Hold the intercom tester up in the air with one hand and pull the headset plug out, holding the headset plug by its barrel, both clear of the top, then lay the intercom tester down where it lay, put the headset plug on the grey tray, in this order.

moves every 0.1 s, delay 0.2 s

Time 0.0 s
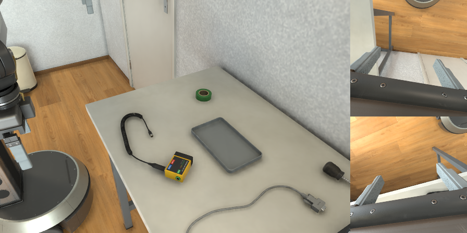C539 R422613359500600500460500592110e429512414 L423585516500600500460500592110e364497549

hold
R501500501500499500500
R503501501499497500500
R507502502498493500500
R512503504497489500500
R516505506496486500500 L500500501
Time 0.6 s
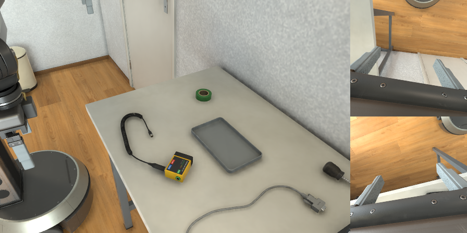C539 R424613360500600499455501589110e430513416 L423585516500600500460500592110e364497548

R517505506495484500500
R518505506495483500500
R519505506495483500500
R519506506495483500500
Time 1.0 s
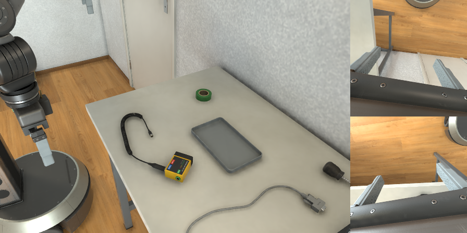C539 R431615362501600492435507576110e434517423 L423586517500600500460500592110e364497549

R519506506495482499500
R518505506495483499500
R518505506495483500500
R519505506495483500500
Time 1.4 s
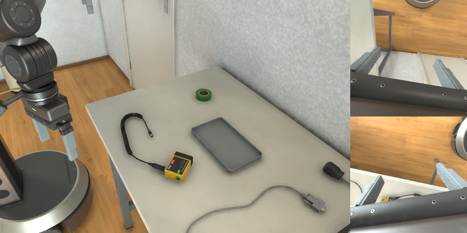C539 R440618365505599484416513553110e438522431 L423586516500600500460500592110e364497548

R519505506495483500500
R519505506495483500500
R519505506495483499500
R519505506495483499500
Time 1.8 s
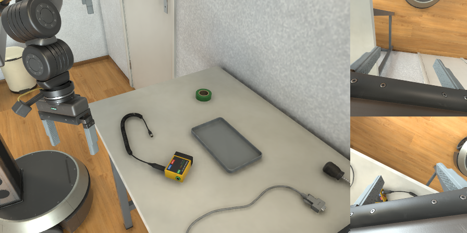C539 R449621368509597479405515528110e440526438 L423586517500600500460500592110e364497549

R519505506495483500500
R519505507495483500500
R519506507495483500500e502508512
R519505507495483500500e502508511
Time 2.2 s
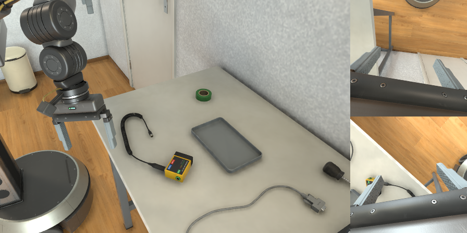C539 R456623370515596475402517505110e442531444 L423586517500600500460500592110e364497549

R519505506495483499500e503510510
R519505507495483499500e502509509
R519505507495483500500
R519505507495483500500
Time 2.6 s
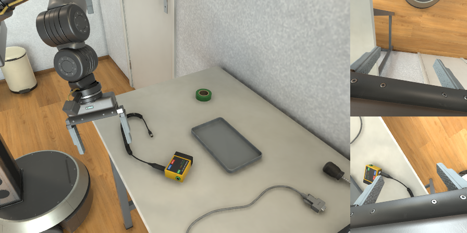C539 R466625373523593472405516475110e443535448 L423586516500600500460500592110e364497549

R520505507495483500500
R519505507495483499500
R519505507495483499500
R519505507495484500500
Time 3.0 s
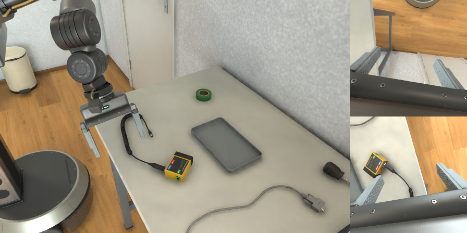C539 R473627376529591472413514453110e444539451 L423586517500600500460500592110e364497549

R519505507495483500500
R519505507495483500500
R519505507495483499500
R519505508495483499500
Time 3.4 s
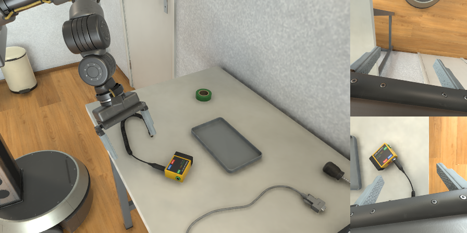C539 R482630379536589474428509431110e445544453 L423586517500600500460500592110e364497549

R519505508495483500500
R518505508495484500500
R517505507496485500500
R513504505497488500500
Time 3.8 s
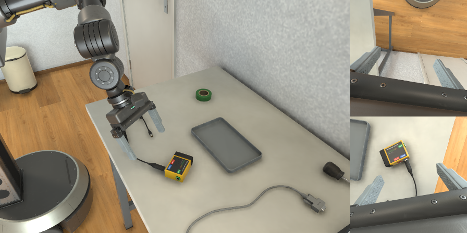C539 R491633383543587477450502413110e446549454 L423586517500600500460500592110e364497549

R508502503498492499500
R504500502499496499500
hold
hold
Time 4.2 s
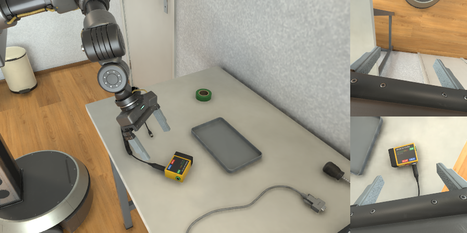C539 R494633384546587480459500409110e446551453 L423586516500600500460500592110e364497549

R500500500
hold
R501503500
R504507500
R510515499
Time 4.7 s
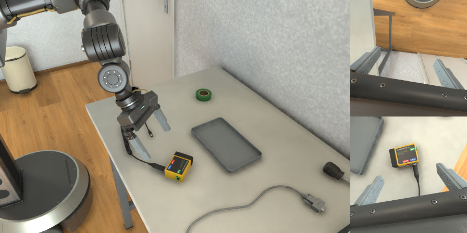C539 R495634384546586480459500409110e446551453 L423586517500600500460500592110e364497549

R516524498
R518529498e505521491
R517528497e504520491
R514524497e504519490
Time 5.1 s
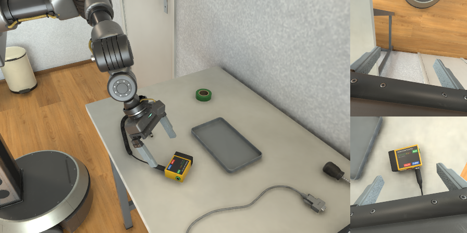C539 R502645383546587480459500409110e448558450 L423586517500600500460500592110e364497549

R511521497
R509517497
R507513497
R504508498
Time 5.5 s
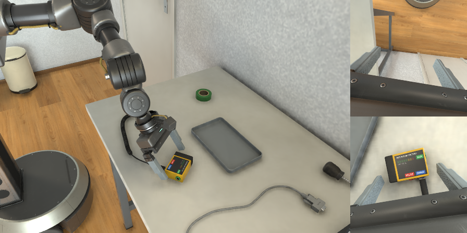C539 R506653382546587480459500409110e449566446 L423586517500600500460500592110e364497549

hold
R500499500
R500499500499500500460
R500499500500500500460
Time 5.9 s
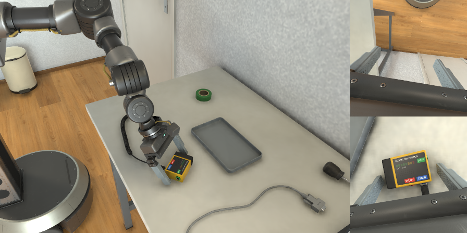C539 R507655381546587480459500409110e450568445 L423586516500600500460500592110e364497549

R500500500500500500460
R500500500500500500460
R500500500500500500460
R500499500500500500490
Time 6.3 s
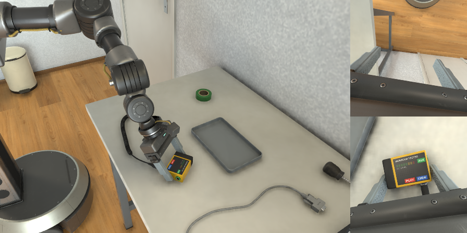C539 R507655381546587480459500409080e450568445 L423586516500600500460500592110e364497549

R499499500500500500490
R499499500500500500490
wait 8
R500493500 L501502497498500499460
R500485501 L504504494496499498460
R499473503 L509508489492499496460
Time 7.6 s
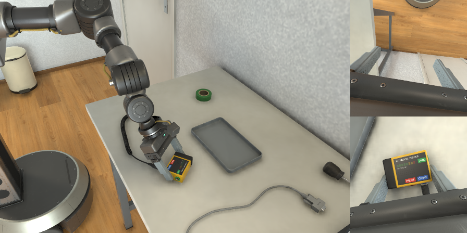C539 R507654381546587480459500409080e450567445 L424586516500600499460501591110e364497549

R497464507501499501500 L513513484489499495460
R495461519503498501500 L516516480486498494460
R491465532506496501500 L518516478485498493464
R488474542508495502500 L519517477484498492500
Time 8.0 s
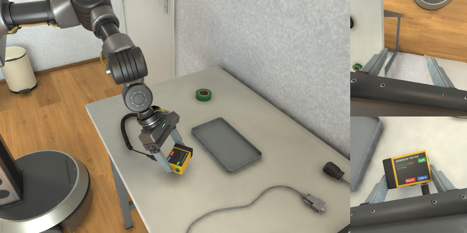C539 R506641385545587482461502408080e448557448 L429591509507598484458517589062e370502556

R486485549510494502500 L519517477484498492500
R485491551510494502500e491479516 L519516476484498492500
R485492552511494502500 L519516476483498492500
R484493552511493503500 L519515477484498492500
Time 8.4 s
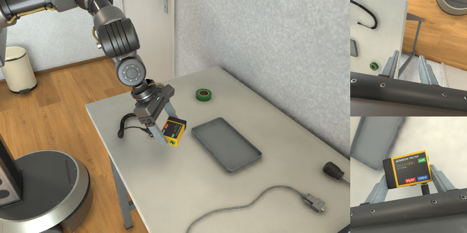C539 R500633405544590498468513406080e444546457 L438599499519591462459542581040e378512565

R484492553511493503500 L519515477484498492500
R484492553510493502500 L519515477484498492500
R484492553510494502500 L519515477483498492500
R484493552511494503500e490485512 L518515478484498493500
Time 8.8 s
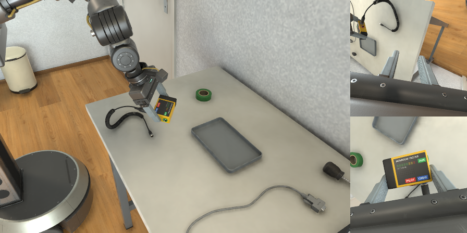C539 R494630424541590513476525406080e440540464 L445604490528579445462562569040e385526571

R484492552511493503500e489478505 L518515478484498493500
R484491552511493502500e488479506 L519515478484498492500
R484491551510494502500e489487510 L518515478484497492500
R485492548509494502500e490491511 L517513480485497492500
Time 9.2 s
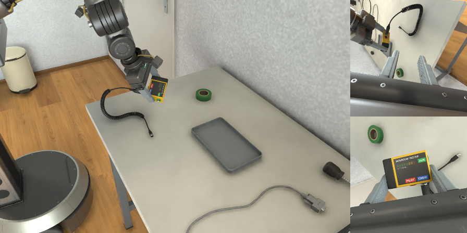C539 R488627447536588531483539409080e435532469 L453611480537560429468580551040e392544574

R487493541508495502500e492490505 L514511483487498493500
R490494529507496502500e495489499 L510508488491499495500
R494495517e497491497 L506504492494499497500
R497498508502499500500e498495498 L502502496
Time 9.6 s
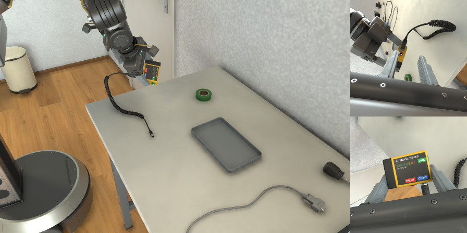C539 R481623467530584546490551414080e431527472 L461617472545540420475592532040e395561573

hold
hold
hold
hold
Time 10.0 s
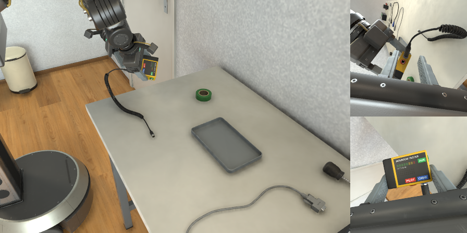C539 R481623469530583548490552415080e431526472 L461617471546537419476593529040e395564573

R499499499
L500500500
L501501498
L504503493500501500500
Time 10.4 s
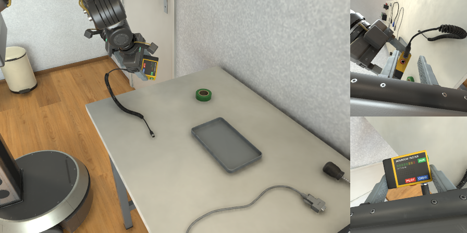C539 R481623469530583547490552415080e431526471 L461617471546537419476593529040e395564573

R500499500 L507505487
L510507482
L510508481
L509507484
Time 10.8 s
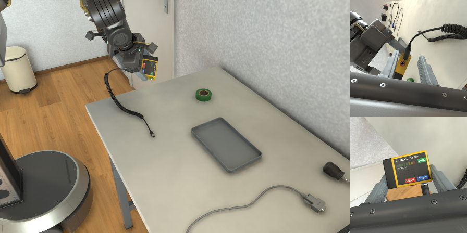C539 R481623469530583547490552415080e431526471 L464619467545537419476593529040e397567567

L506504489
L502502495
hold
L500500500500500500460
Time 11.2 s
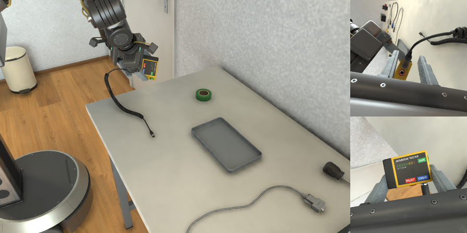C539 R481623469530583547490552415080e431526471 L467622461545537419476593529040e398570561

L500499500
hold
hold
hold
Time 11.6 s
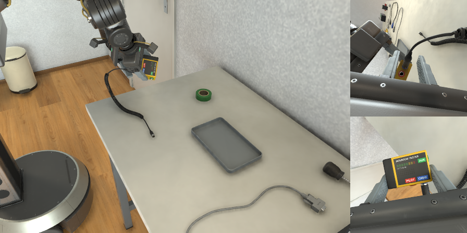C539 R481623469530583547490552415080e431526471 L467622461545537419476593529022e398570561

hold
hold
hold
L496499500
L493499500
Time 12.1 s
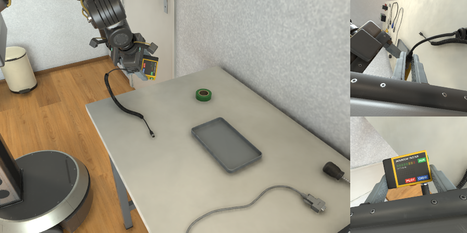C539 R481623469530583547490552415080e431526471 L467622461545537419476593529013e398570561

L490497500
L486497499
L483496499
L480495499
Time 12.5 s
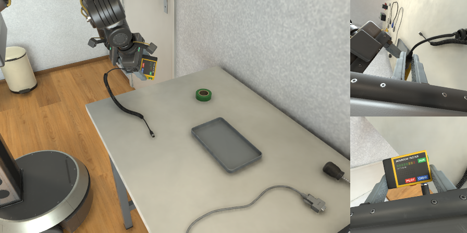C539 R479623470528583548489552415080e430526472 L465621461547537420476593529013e397569562

L477495498
L477495499
L483496500
L488496500
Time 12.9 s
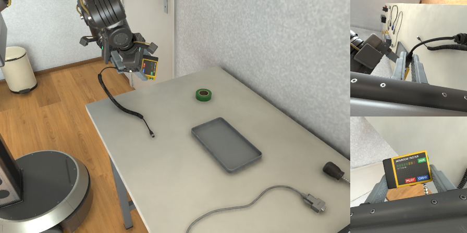C539 R481623469530583547490552415080e431526471 L457620461545537419476593529013e397566566

L493498499
hold
L500500500
hold
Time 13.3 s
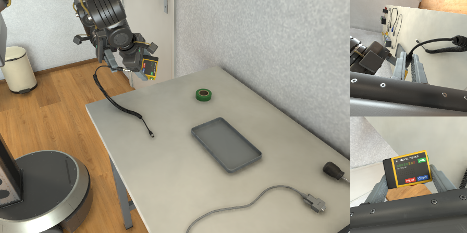C539 R481623469530583547490552415080e431526471 L454619460545537419476593529013e397564567

R500499499
R502500494499501500500
R504502486497502499500
R508505472495503499500
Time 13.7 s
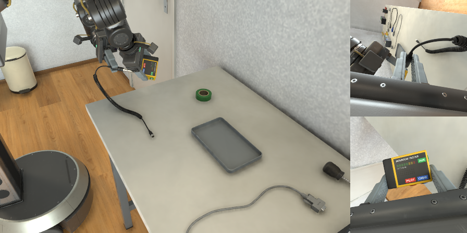C539 R481623468530583547490551415080e431526471 L454619461545537419476593529013e397564567

R512507459492505498500
R515509451490506498500
R516509447489506498500
R516509447490506498500
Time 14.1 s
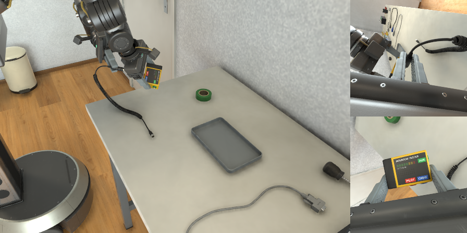C539 R487627449535588533484540410080e434529467 L454619460545537419476593529013e397564567

R516509446490507497500e511510483
R516508447489507497500e510510484
R516508447489507497500
R516508446489507498500
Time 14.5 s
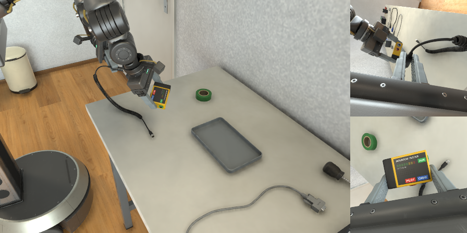C539 R494631426540590516476527407080e439534460 L454619460545537419476593529013e397564567

R516508446489507498500
R516508446489507497500
R515509446489507497500
R515512448489506497500
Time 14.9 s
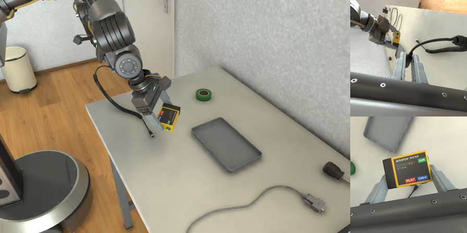C539 R501635402544590497467513406080e444542452 L454619460545537419476593529013e397564567

R514516452490506497500e509524482
R511527463492505498500e508527484
R507536475495503499500
R503533488497502499500
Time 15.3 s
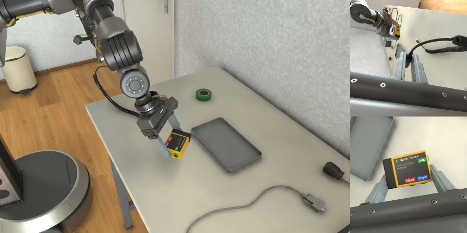C539 R507642385545588483461502408080e448552444 L454619460545537419476593529013e397564567

R501525498
R499516502
R499509501
hold
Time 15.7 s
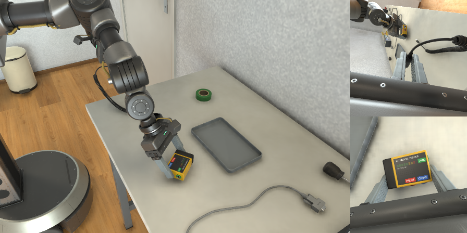C539 R508655382545587480459500409080e450562442 L454619461545537419476593529013e397564567

R500501501500499500522
hold
hold
R499500500
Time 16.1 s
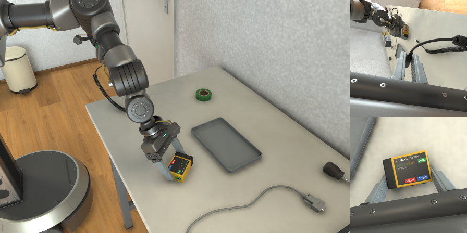C539 R508655382546587480460500408086e450563442 L454619460545537419476593529013e397564567

hold
hold
hold
hold
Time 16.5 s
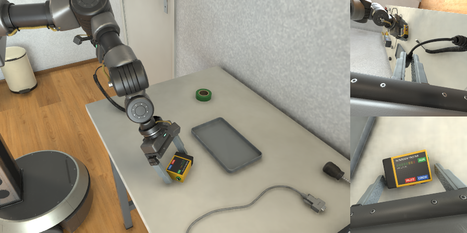C539 R507655382546587480460500408102e450563442 L454619460545537419476593529013e397564567

R500494500
R500486500
R500473501
R498462503501500500460
R493457512502499501460
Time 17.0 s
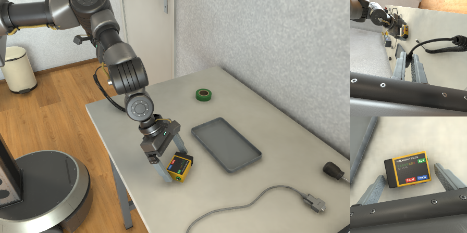C539 R508649382546587480460500408102e449559443 L454619460545537419476593529013e397564567

R488460523504497502460
R482470534506495504500 L499499501
R477480542507493505460
R475485546508492505460e487472519
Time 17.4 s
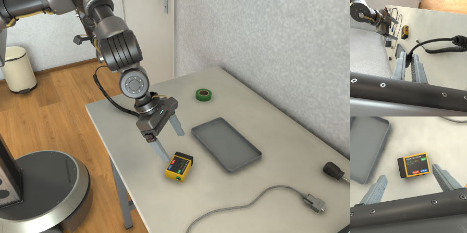C539 R503633391544589487464504407072e446544449 L454619461545537419476593529013e397564567

R475486546508493505500
R474486547508493505500
R474486547508493505500
R474486547508493505500
